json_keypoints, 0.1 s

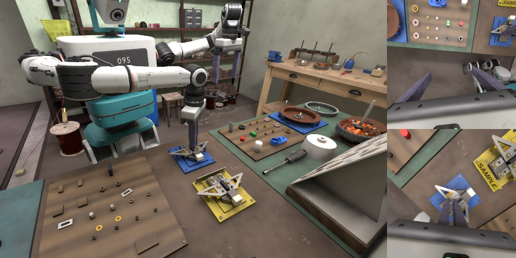R 431 98 42, 1 0 -100, 48 -88 0, 10. L 316 401 219, 0 0 -100, 0 -100 0, 128. Base. Camera 832 -282 444, -62 59 -52, 68 74 2
{"right": {"points": [430.2, 98.5, 162.3, 423.7, 111.7, 42.2, 438.0, 85.2, 42.3]}, "left": {"points": [315.5, 400.6, 338.8, 315.5, 326.6, 218.8, 315.5, 474.6, 218.8]}, "base": [0.0, 0.0, 0.000]}

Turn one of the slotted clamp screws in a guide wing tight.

{"right": {"points": [429.1, 102.2, 162.3, 429.3, 115.4, 42.2, 430.0, 88.3, 42.3]}, "left": {"points": [315.5, 400.7, 338.7, 315.5, 326.7, 218.7, 315.4, 474.7, 218.7]}, "base": [-0.1, 0.0, 0.000]}
